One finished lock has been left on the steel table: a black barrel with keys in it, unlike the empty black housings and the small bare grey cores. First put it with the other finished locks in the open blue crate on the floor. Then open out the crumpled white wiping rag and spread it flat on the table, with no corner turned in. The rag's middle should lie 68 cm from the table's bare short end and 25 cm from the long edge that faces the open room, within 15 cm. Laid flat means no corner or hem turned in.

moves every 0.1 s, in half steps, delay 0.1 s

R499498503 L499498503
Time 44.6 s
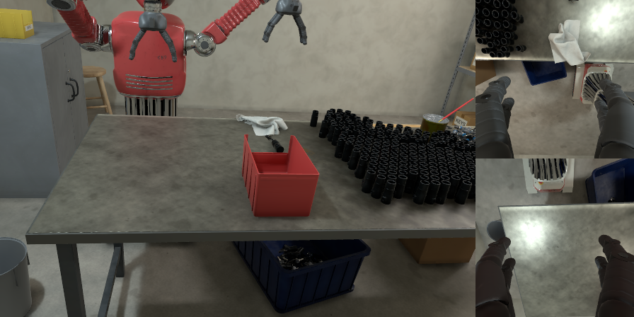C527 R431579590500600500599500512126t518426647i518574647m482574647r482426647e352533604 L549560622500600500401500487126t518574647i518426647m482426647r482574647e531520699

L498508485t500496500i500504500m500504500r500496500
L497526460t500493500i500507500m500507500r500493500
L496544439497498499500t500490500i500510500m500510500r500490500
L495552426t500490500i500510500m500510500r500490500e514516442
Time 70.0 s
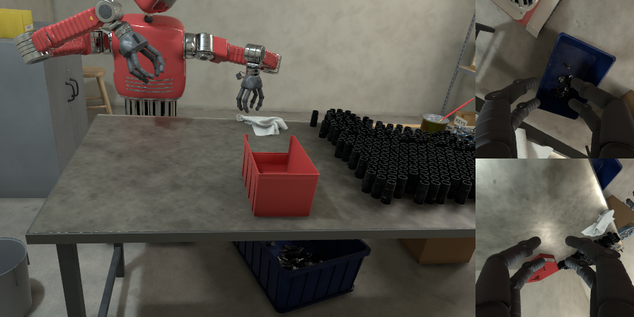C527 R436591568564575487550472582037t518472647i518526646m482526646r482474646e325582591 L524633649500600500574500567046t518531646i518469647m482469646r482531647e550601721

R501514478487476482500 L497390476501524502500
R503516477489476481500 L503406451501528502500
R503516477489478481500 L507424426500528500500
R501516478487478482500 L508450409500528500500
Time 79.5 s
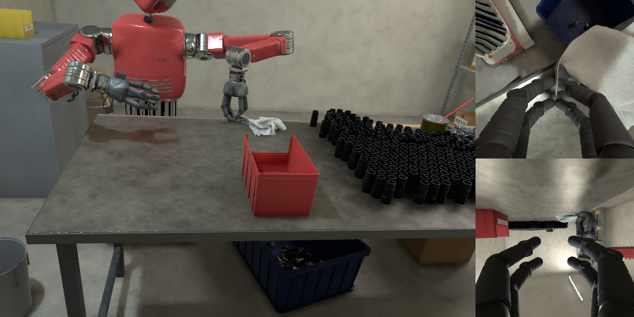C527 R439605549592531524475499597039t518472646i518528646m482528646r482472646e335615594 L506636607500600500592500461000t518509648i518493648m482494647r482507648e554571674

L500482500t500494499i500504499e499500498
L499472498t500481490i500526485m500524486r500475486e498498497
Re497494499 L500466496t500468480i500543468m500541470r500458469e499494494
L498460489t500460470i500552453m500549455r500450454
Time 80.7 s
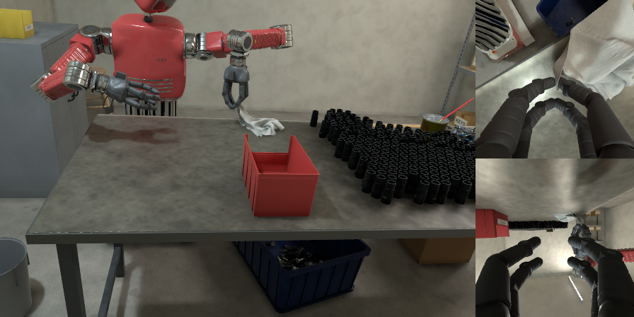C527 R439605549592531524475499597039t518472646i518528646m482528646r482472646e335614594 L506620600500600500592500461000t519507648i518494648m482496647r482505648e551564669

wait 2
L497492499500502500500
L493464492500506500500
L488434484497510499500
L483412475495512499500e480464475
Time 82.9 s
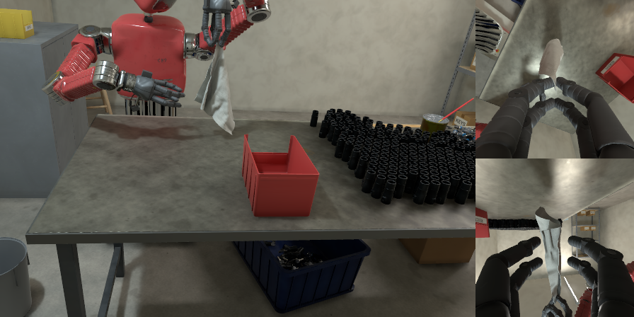C527 R457605561591531528470499595039t518472646i518528646m482528646r482472646e345616593 L486559568502599486567489427000t519507648i518494648m482496647r482505648e521534642

L499496503
hold
hold
hold
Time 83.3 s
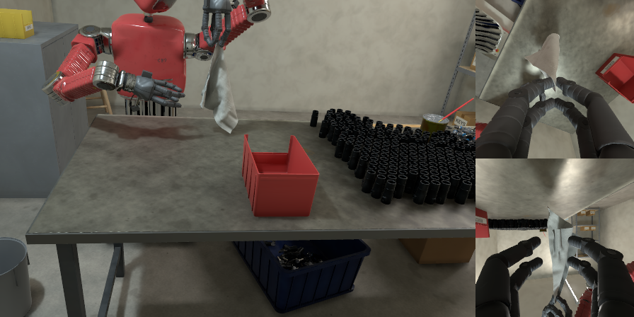C527 R457605561591531528470499595039t518472646i518528646m482528646r482472646e345616593 L486558568502599486567489427000t519507648i518494648m482496647r482505648e521534642

hold
hold
hold
hold
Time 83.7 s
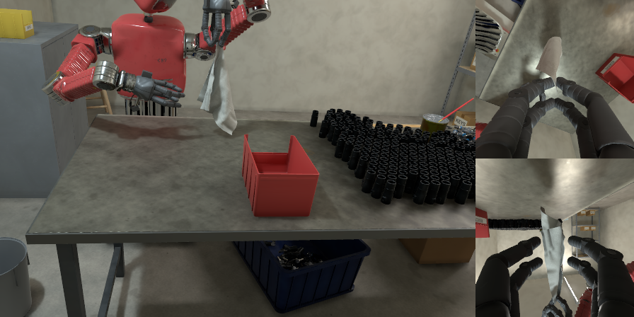C527 R457605561591531528470499595039t518472646i518528646m482528646r482472646e345616593 L486558568502599486567489427000t519507648i518494648m482496647r482505648e521534642

hold
hold
hold
hold
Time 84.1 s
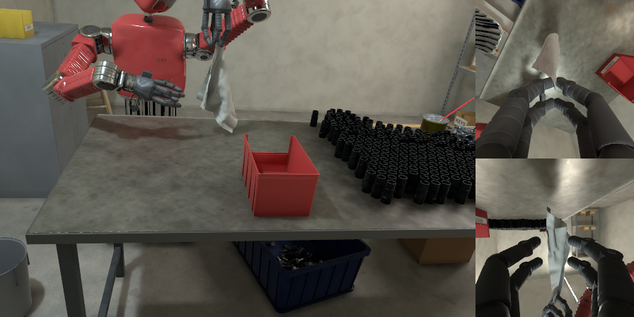C527 R457605561591531528470499595039t518472646i518528646m482528646r482472646e345616593 L486558568502599486567489427000t519507648i518494648m482496647r482505648e521534642

hold
hold
hold
hold
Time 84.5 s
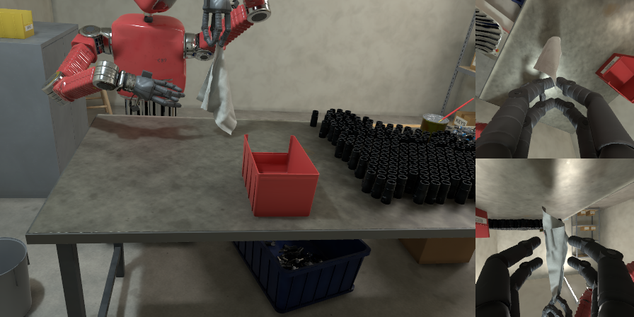C527 R457605561591531528470499595039t518472646i518528646m482528646r482472646e345616593 L486558568502599486567489427000t519507648i518494648m482496647r482505648e521534642

hold
hold
hold
hold
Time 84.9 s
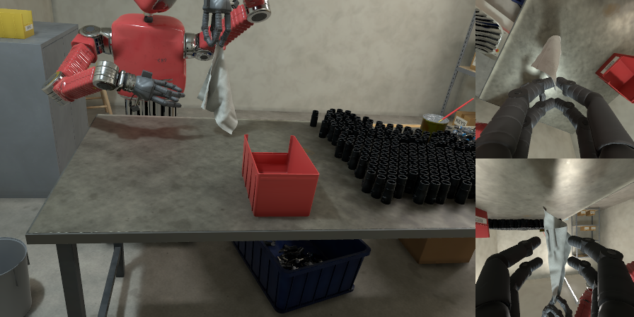C527 R457605561591531528470499595039t518472646i518528646m482528646r482472646e345616593 L486558568502599486567489427000t519507648i518494648m482496647r482505648e521534642

hold
hold
hold
hold
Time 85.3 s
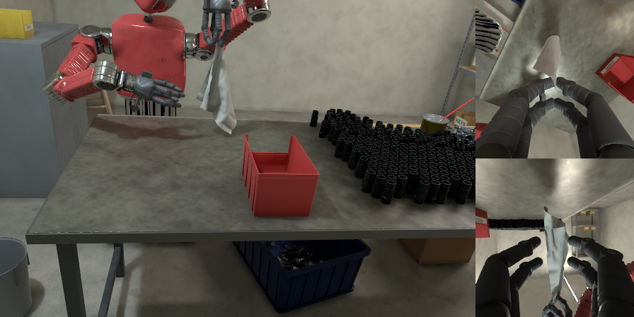C527 R457605561591531528470499595039t518472646i518528646m482528646r482472646e345616593 L486558568502599486567489427000t519507648i518494648m482496647r482505648e521534642

hold
hold
hold
hold
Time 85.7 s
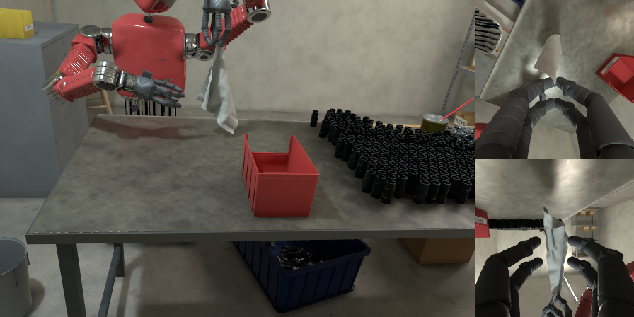C527 R457605561591531528470499595039t518472646i518528646m482528646r482472646e345616593 L486558568502599486567489427000t519507648i518494648m482496647r482505648e521534642

hold
hold
hold
hold
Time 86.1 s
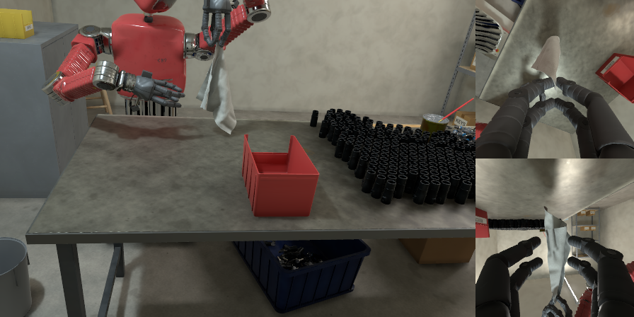C527 R457605561591531528470499595039t518472646i518528646m482528646r482472646e345616593 L486558568502599486567489427000t519507648i518494648m482496647r482505648e521534642

hold
hold
hold
hold
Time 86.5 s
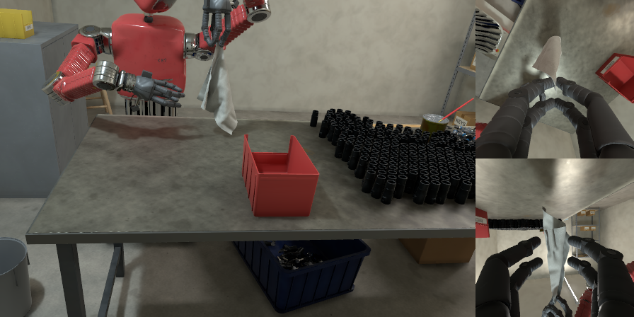C527 R457605561591531528470499595039t518472646i518528646m482528646r482472646e345616593 L486558568502599486567489427000t519507648i518494648m482496647r482505648e521534642

hold
hold
hold
hold
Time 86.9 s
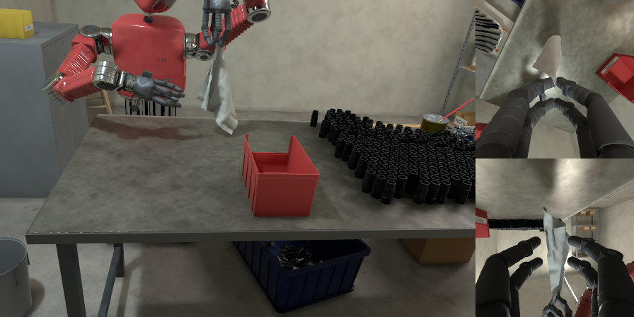C527 R457605561591531528470499595039t518472646i518528646m482528646r482472646e345616593 L486558568502599486567489427000t519507648i518494648m482496647r482505648e521534642

hold
hold
hold
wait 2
R507490524t500502500i500498500m500498500r500502500
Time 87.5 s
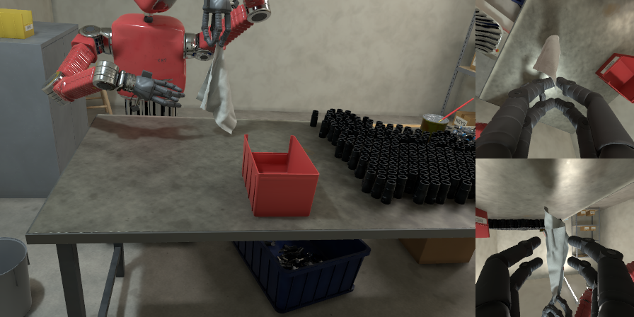C527 R457605561591531528470499595039t518472646i518528646m482528646r482472646e345616593 L486558568502599486567489427000t519507648i518494648m482496647r482505648e521534642

R516482546t500503499i500496499m500496499r500504499
R517482548t500515496i500479494m500479494r500521494
R513484537t500502501i500499501m500499501r500501501e492496498
R506490522t500505499i500492498m500492498r500508498
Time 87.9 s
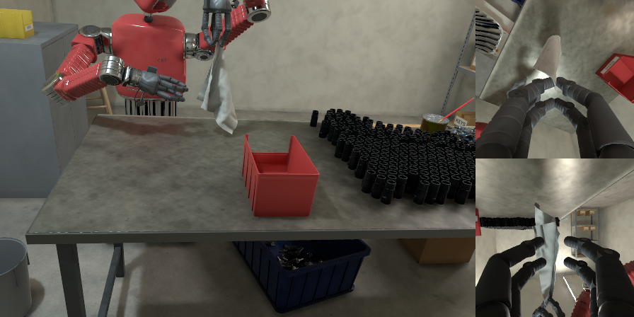C527 R460603569591531528470499595020t518481644i518517644m482517644r482483644e344617594 L486558568501599486567489427000t519507648i518494648m482496647r482505648e521534642

Rt500494502i500508503m500508503r500492503
hold
hold
hold
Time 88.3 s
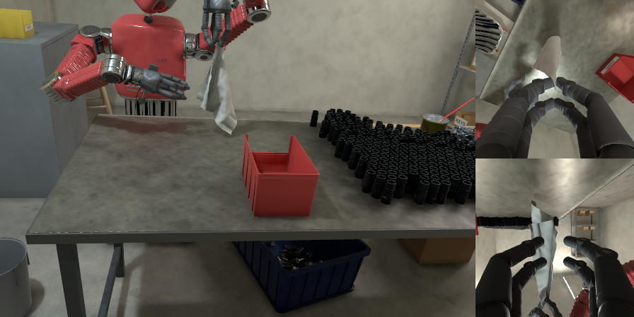C527 R460602571591531528470499596029t518477646i518522646m482522646r482478646e343616593 L486558568502599486567489427000t519507648i518494648m482496647r482505648e521534642

R519496512498510501500
R538496521498518501500
R542494524500516500500
R536496518500510500500
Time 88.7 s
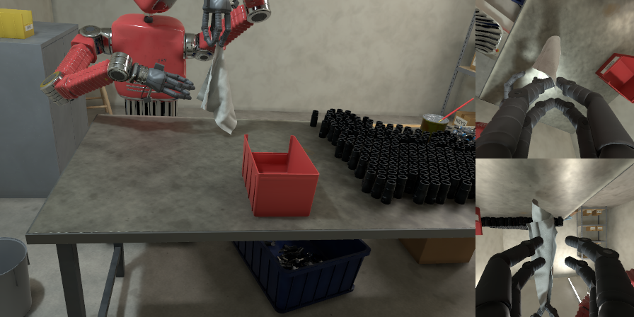C527 R467602574593531520479500598031t518476646i518523647m482523647r482477647e344616593 L486558568502599486567489427000t519507648i518494648m482496647r482505648e521534642

R533498513500506500500
R530498510
R527496507
R525496506
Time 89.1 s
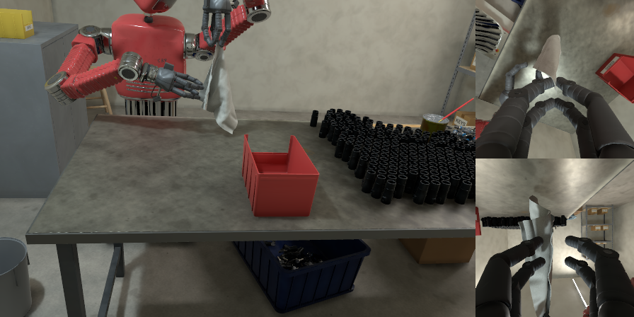C527 R474602576593531517482500598031t518476646i518523647m482523647r482477647e349615593 L486558568502599486567489427000t519507648i518494648m482496647r482505648e521534642

R516496504
hold
hold
hold
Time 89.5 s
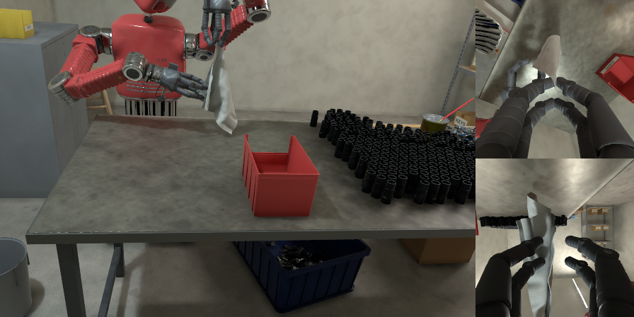C527 R476602576593531517482500598031t518476646i518523647m482523647r482477647e350615593 L486558568502599486567489427000t519507648i518494648m482496647r482505648e521534642

hold
hold
hold
hold
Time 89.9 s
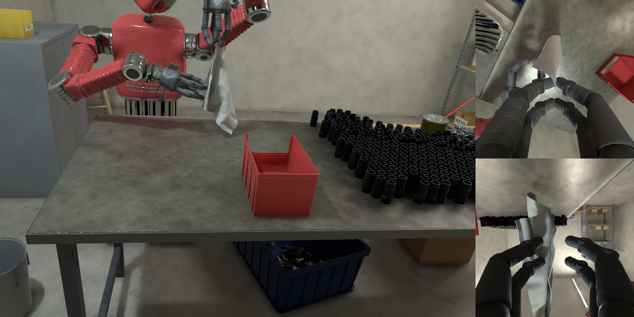C527 R476602576593531517482500598031t518476646i518523647m482523647r482477647e350615593 L486558568502599486567489427000t519507648i518494648m482496647r482505648e521534642

Rt500503500i500497500m500497500r500503500
Rt500505500i500495500m500495500r500505500
hold
Rt500505500i500495500m500495500r500505500
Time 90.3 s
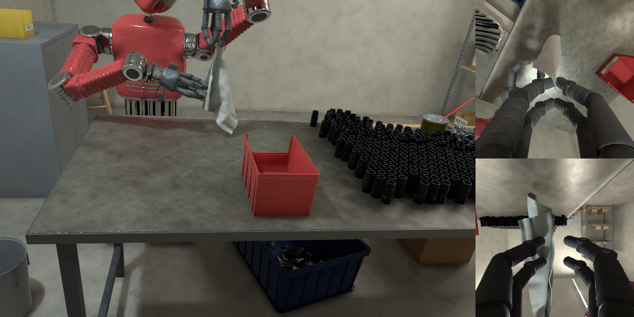C527 R476602576593531517482500598023t518480646i518520647m482520647r482480647e350615593 L486558568502599486567489427000t519507648i518494648m482496647r482505648e521534642

Rt500505500i500495500m500495500r500505500
Ri500495500m500495500r500505500
Rt500505500i500495500m500495500r500505500
Rt500505500i500495500m500495500r500505500
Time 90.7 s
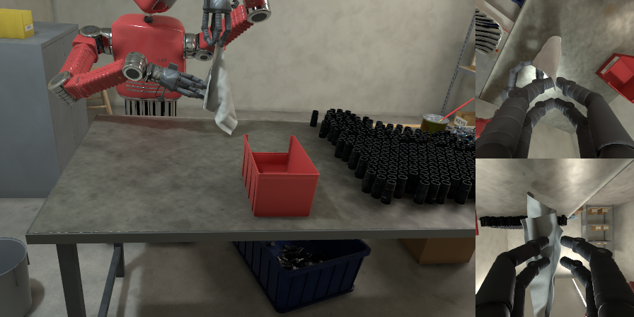C527 R476602576593531517482500598013t518486646i518514647m482514647r482486647e350615593 L486558568502599486567489427000t519507648i518494648m482496647r482505648e521534642

Ri500495500m500495500r500505500
Rt500505500i500495500m500495500r500505500
Rt500505500i500495500m500495500r500505500
Ri500495500m500495500r500505500
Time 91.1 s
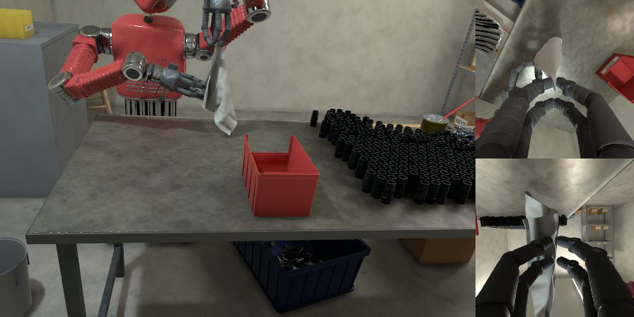C527 R476602576593531517482500598001t518492646i518509647m482509647r482491647e350615593 L486558568502599486567489427000t519507648i518494648m482496647r482505648e521534642

Rt500505500i500495500m500495500r500505500
Rt500505500i500493500m500494500r500506500
Rt500506499i500492499m500493499r500508499
Rt500504499i500494498m500494498r500506498
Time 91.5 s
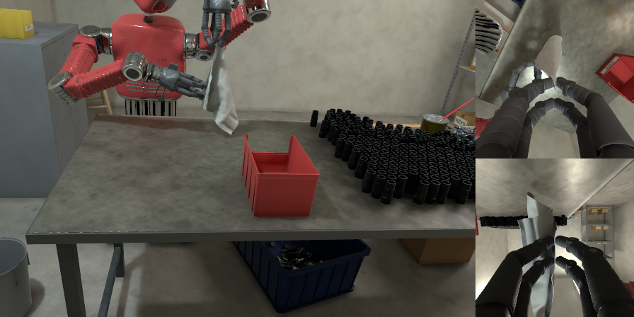C527 R476602576593531517482500598000t518493648i518508649m482508649r482492649e350615593 L486558568502599486567489427000t519507648i518494648m482496647r482505648e521534642

Rt500519491i500474486m500474486r500526486
Rt500532480i500458469m500457469r500542469
Rt500539470i500449453m500448453r500551453
Rt500538471m500449454r500551454
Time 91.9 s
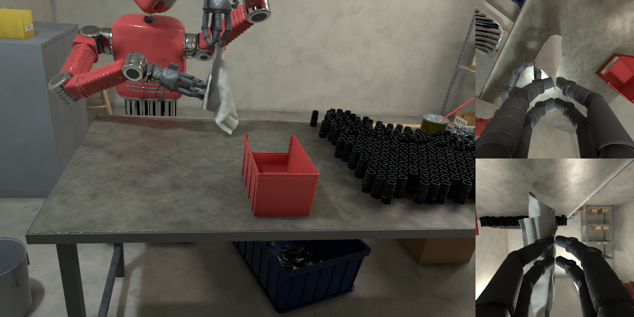C527 R476602576593531517482500598000t519494648i518507648m482506648r482494648e350615593 L486558568502599486567489427000t519507648i518494648m482496647r482505648e521534642

R491492501499500503500i500449454
R477480497497500511500
R463468497497500518500
R455462495497500523500e472436484
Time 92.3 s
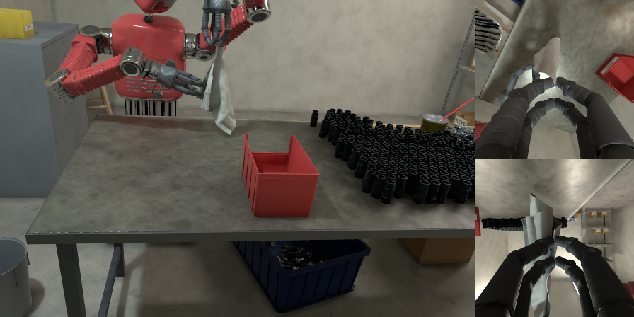C527 R471598575591538517482500598000t519494648i518507648m482506648r482494648e348609591 L486558568502599486567489427000t519507648i518494648m482496647r482505648e521534642

R457464495496500521500
R467470496496500516500r500549456
R481484500497500511500
R493490500
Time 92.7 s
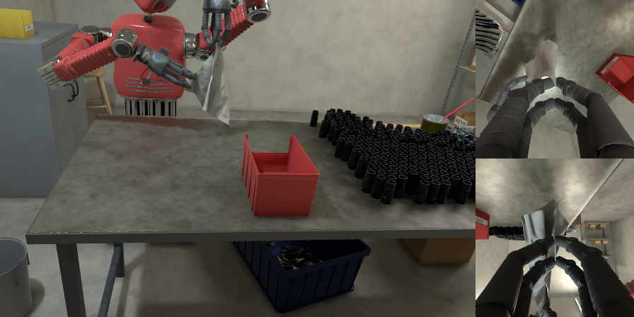C527 R464593574585550515482500598000t518494648i518507648m482506648r482495647e344599589 L486558568502599486567489427000t519507648i518494648m482496647r482505648e521534642

hold
R501496502
hold
hold
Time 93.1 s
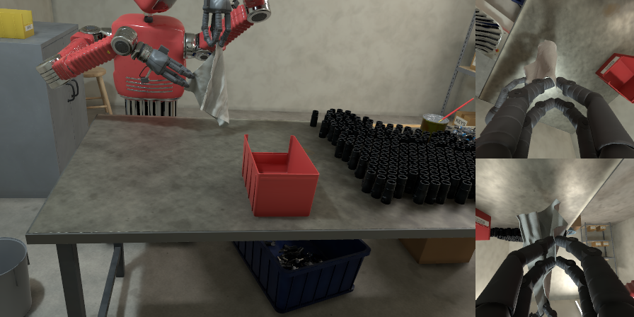C527 R464593574585550515482500598000t518494648i518507648m482506648r482495647e344599589 L486558568502599486567489427000t519507648i518494648m482496647r482505648e521534642

Rr500548456
hold
hold
hold
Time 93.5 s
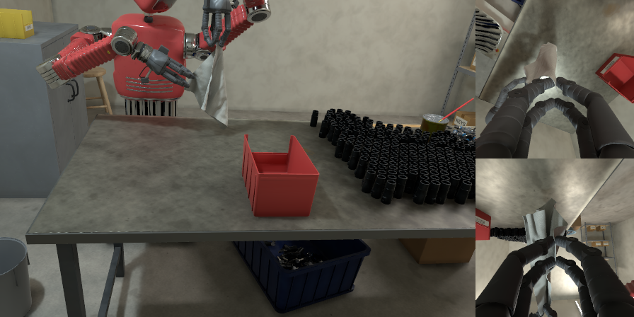C527 R464593574585550515482500598000t518494648i518507648m482506648r482495647e344599589 L486558568502599486567489427000t519507648i518494648m482496647r482505648e521534642

hold
hold
hold
hold
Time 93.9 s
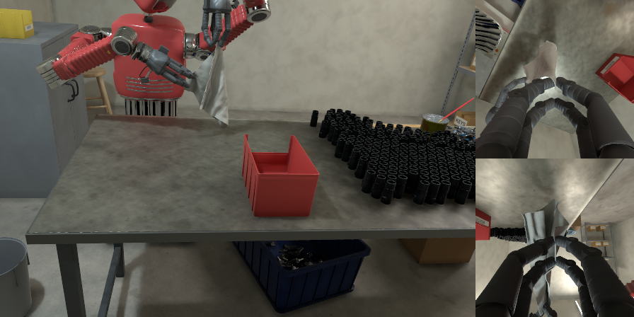C527 R464593574585550515482500598000t518494648i518507648m482506648r482495647e344599589 L486558568502599486567489427000t519507648i518494648m482496647r482505648e521534642

hold
hold
hold
hold
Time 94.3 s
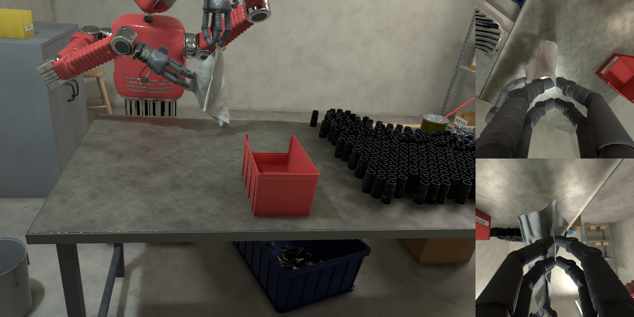C527 R464593574585550515482500598000t518494648i518507648m482506648r482495647e344599589 L486558568502599486567489427000t519507648i518494648m482496647r482505648e521534642

hold
hold
hold
hold
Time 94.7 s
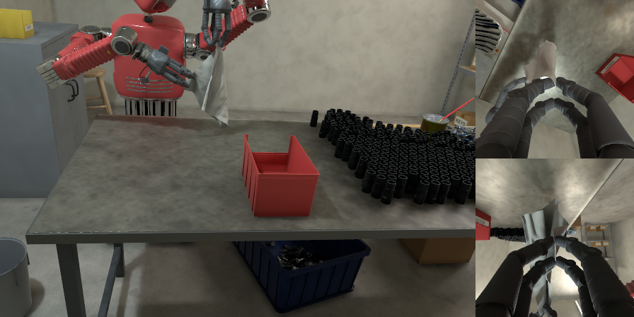C527 R464593574585550515482500598000t518494648i518507648m482506648r482495647e344599589 L486558568502599486567489427000t519507648i518494648m482496647r482505648e521534642

hold
hold
hold
hold
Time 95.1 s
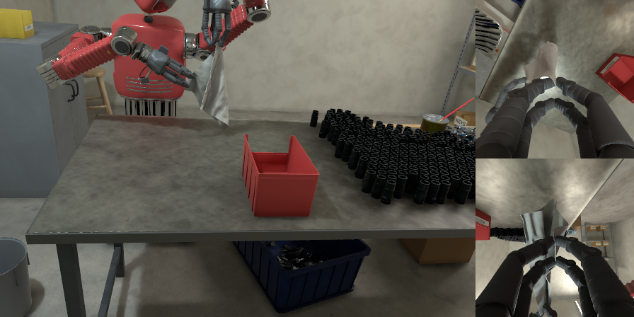C527 R464593574585550515482500598000t518494648i518507648m482506648r482495647e344599589 L486558568502599486567489427000t519507648i518494648m482496647r482505648e521534642

hold
hold
hold
hold
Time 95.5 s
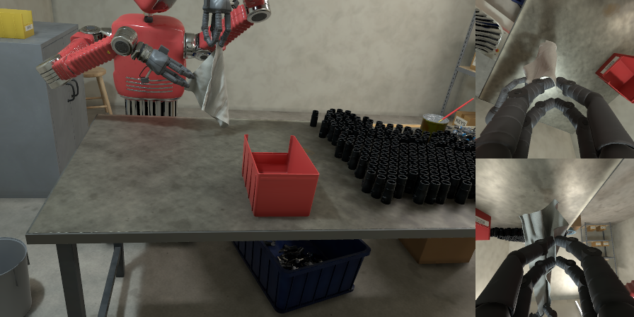C527 R464593574585550515482500598000t518494648i518507648m482506648r482495647e344599589 L486558568502599486567489427000t519507648i518494648m482496647r482505648e521534642

hold
hold
hold
hold
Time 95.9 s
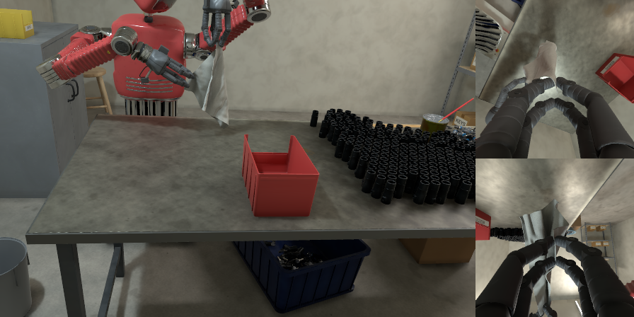C527 R464593574585550515482500598000t518494648i518507648m482506648r482495647e344599589 L486558568502599486567489427000t519507648i518494648m482496647r482505648e521534642

hold
hold
hold
hold
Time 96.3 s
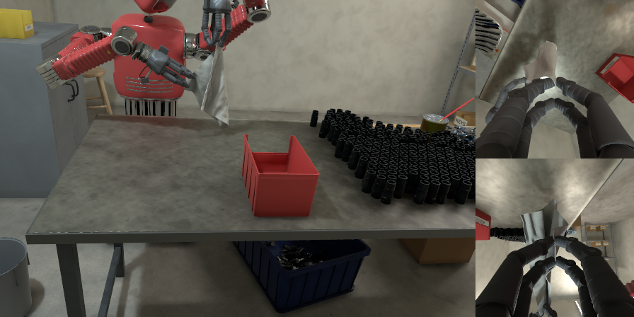C527 R464593574585550515482500598000t518494648i518507648m482506648r482495647e344599589 L486558568502599486567489427000t519507648i518494648m482496647r482505648e521534642

hold
hold
hold
hold
hold
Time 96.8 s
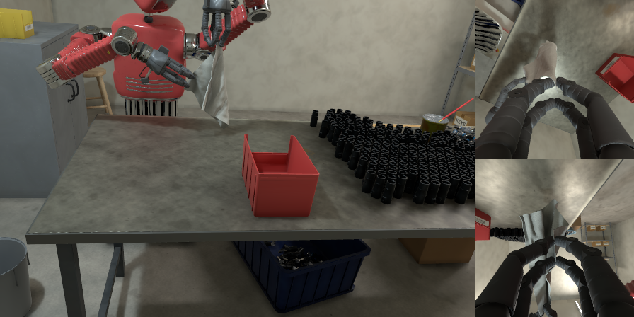C527 R464593574585550515482500598000t518494648i518507648m482506648r482495647e344599589 L486558568502599486567489427000t519507648i518494648m482496647r482505648e521534642

hold
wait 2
R498494504499500503500 L506500506501488502500
R497492507498500508500 L510502508499476503500
R496490509496502509500 L512502512498470504500
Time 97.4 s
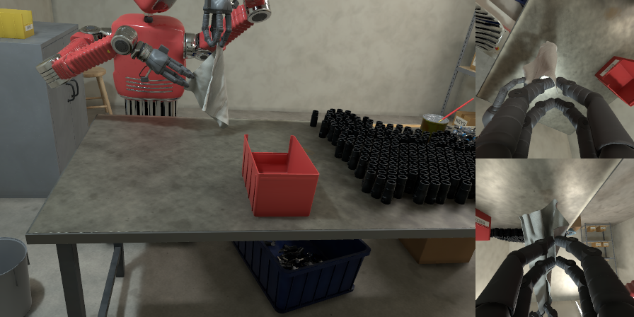C527 R463592574584553515482500598000t518494648i518507648m482506648r482495647e344597589 L487559569502599486574490433000t519507648i518494648m482496647r482505648e522534643

R496488509497502511500 L513504513499466505500
R494488509497500511500 L514506512500464504500
R496490509497500511500 L513506511500464504500
R496488509497502511500 L512504512499464505500
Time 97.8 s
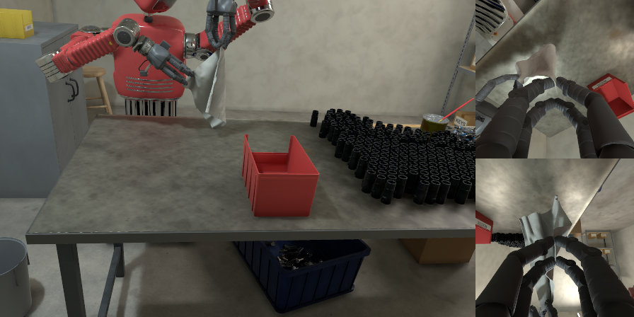C527 R462591576579560513483501599000t518494648i518507648m482506648r482495647e345592588 L490561571502599486589492455000t519507648i518494648m482496647r482505648e524534646

R496488509497502511500 L514504512499462505500
R497488511496500512500 L515504514500464504500
R495490510496500512500 L513506513500464504500
R495488510497502511500 L513506511499464505500
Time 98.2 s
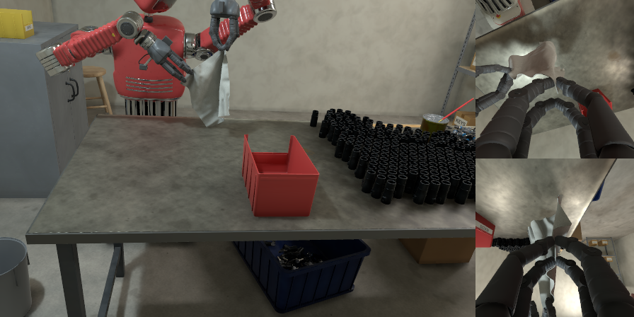C527 R461589577574567511484502599000t518494648i518507648m482506648r482495647e346586588 L493563573502599486598496482000t519507648i518494648m482496647r482505648e527534650

R496488509497502511500 L514504512499464505500
R496488509497500511500 L514504512500464504500
R496488509497500511500 L513504511500464504500e512508509
R496488509496502512500i500450455 L512506512499464505500
